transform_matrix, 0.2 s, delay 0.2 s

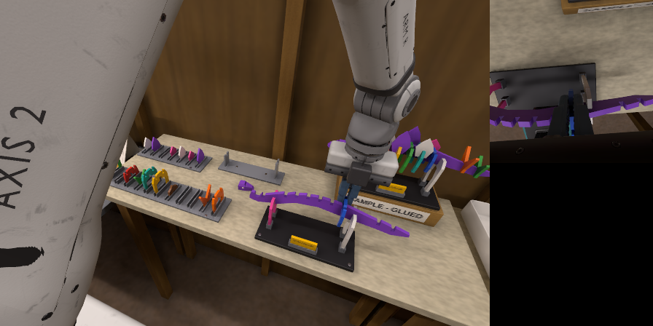R 501 -250 118, 0 0 -100, 0 -100 0, 5. Base. Camera 109 -178 471, 74 29 -61, 37 -93 1
matrix: 1.000 -0.001 -0.004 0.501 -0.001 -1.000 0.001 -0.250 -0.004 -0.001 -1.000 0.118; gripper: 0.005
base: 0.000 0.000 0.000

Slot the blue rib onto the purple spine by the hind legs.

matrix: 1.000 -0.001 -0.002 0.501 -0.001 -1.000 0.001 -0.250 -0.002 -0.001 -1.000 0.113; gripper: 0.000
